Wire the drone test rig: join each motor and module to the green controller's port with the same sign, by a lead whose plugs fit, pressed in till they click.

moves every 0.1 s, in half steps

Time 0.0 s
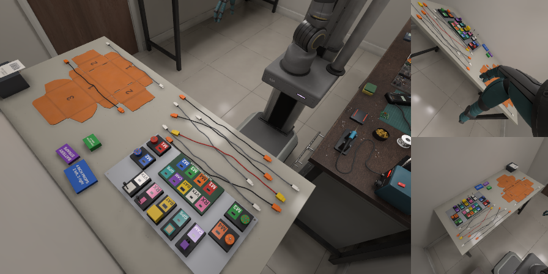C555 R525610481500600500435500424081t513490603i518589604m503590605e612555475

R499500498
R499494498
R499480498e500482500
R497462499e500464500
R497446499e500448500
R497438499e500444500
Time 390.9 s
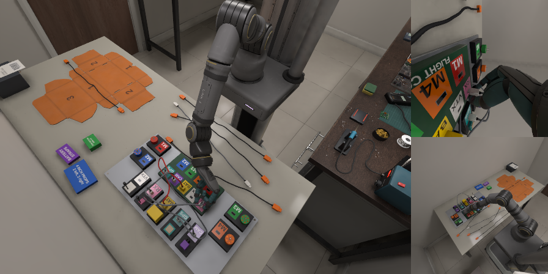C555 R505664301462572442576489436010t513523604i512556605m506535560e522569387

R499476503500490496500m500500502
R498478501502488495500
R496484502502488495500m499501501
R496490502500492496500
Rm500501501
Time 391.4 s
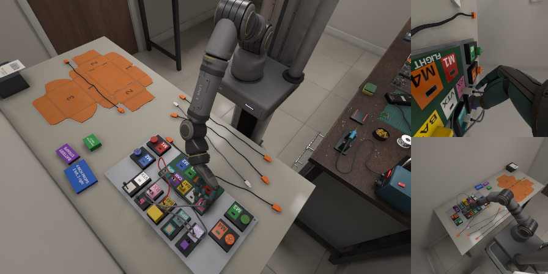C555 R505660302468573440580487442010t513523604i512556605m505536562e521568389

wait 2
R500498500
Rt499501500i500497500
Rt500503500i501495500
R500498500
Rt500503500i501495500
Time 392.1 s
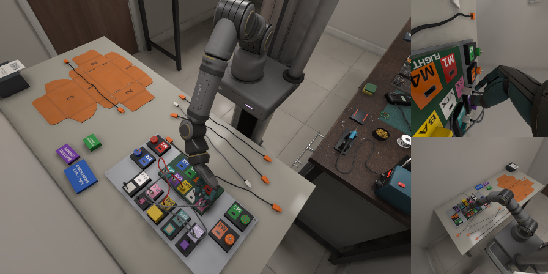C555 R505660302469573440580487442006t513525604i513551605m506537562e521568389

Rt500503500i500495500
Ri500495500
Rt500503501i501495500
Rt500503501i501495500
Rt500504500i501495499
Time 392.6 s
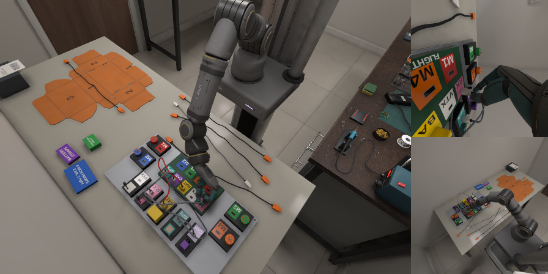C555 R505660301469573439580487442000t513529605i514545606m506537563e521568389

Rt500506500i501494499
R498500501t500506500
R498504501500498500500t500506500i500496499
R496510502t500507499i500495498
R497516503499498498500t500508499
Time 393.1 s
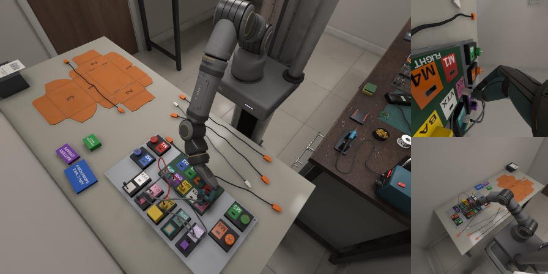C555 R505660301469573439581486443000t511534605i514543605m506537563e521569389

R495520504498496496500t501508497i501494498
R495522504498496496500t504515494i503486494m500500498
R493526505498496496500t505521490i505477489m500500497
R492530506498496496500t505520490i505475488
R491534504m500500497
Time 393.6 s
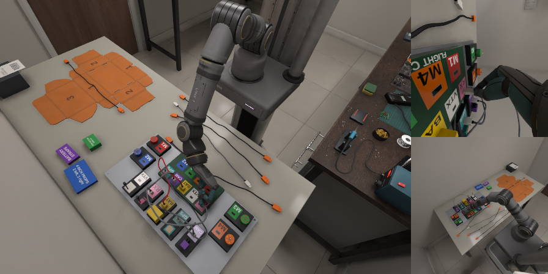C555 R505662302473571435582482446000t509541603i513547606m506537560e519571388

R491532504503498497500t505515493i505476489m500500497
Rt505509496i504480492
Rt504503499i502486495m500500497
Rt504502500i502487496m500500499
hold
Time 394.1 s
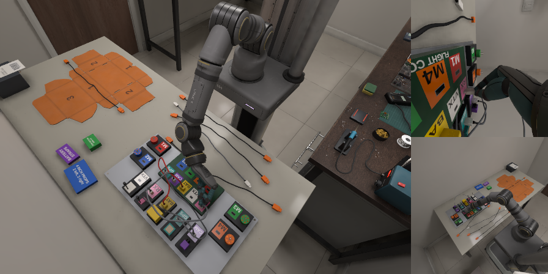C555 R505662302475571434583480447000t509541603i513548607m506537557e518572388

Rt505503499i503485495m500500501
Ri502486496
Rm500500501
R491530504t505504499i503485495
R489530505t505505498i503483494
R487530506
R486528508t505507497i504481493m500500499
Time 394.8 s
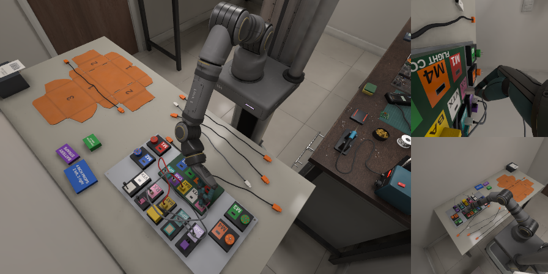C555 R505662302475571434583480447000t509542602i513549607m506537558e517572388

R486528508t505507497i504479492
R486528508t505508497i504478492m500500498
R485528511t505509497i505476491
R485528511505502502500t505509496i505475490
R486528508t505510496i505473490m500500499
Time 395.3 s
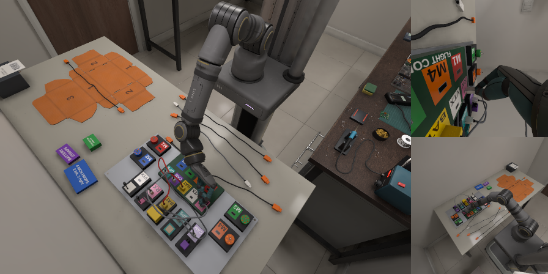C555 R504662303475571434583480447000t509544602i513551607m506537556e517572388

R489528505t505511495i505472489m500500498
Ri505472488
R495526498t504515493i505472488m500500498
Rt505516492i506472487
R495526498i506471487
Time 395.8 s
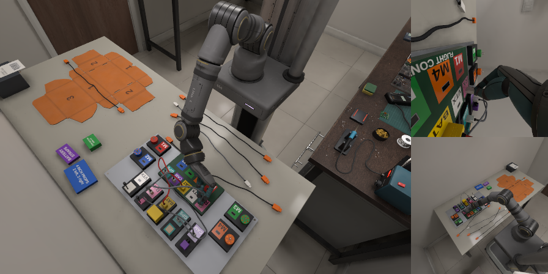C555 R504662303475571434583480447000t510541603i513548607m506538554e517572388

Rm500500499
hold
hold
hold
hold
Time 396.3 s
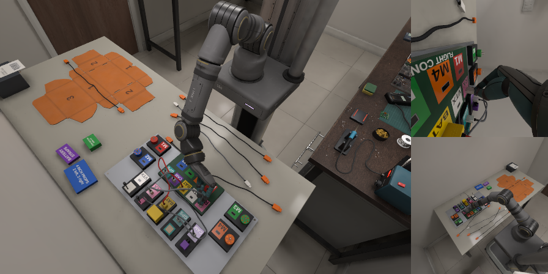C555 R504662303474571434583481447000t510541603i513548607m506538553e517572388

hold
hold
hold
R497512499
R498500501
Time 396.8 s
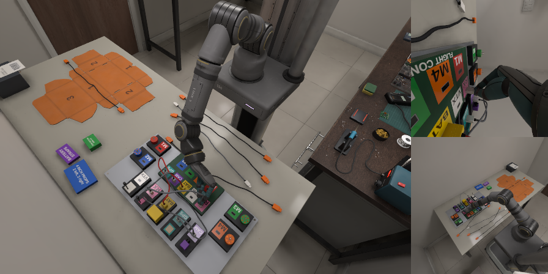C555 R504662303474571435582481447000t510541603i513548607m506538553e517572388

R498498501t504509495i504479491m500500501
Rt503496500i501494497m500499505
R496500502t502487501i500505499m500498507
Rt502486501i499506499m500499506
Rt501487501i499506499m500500504
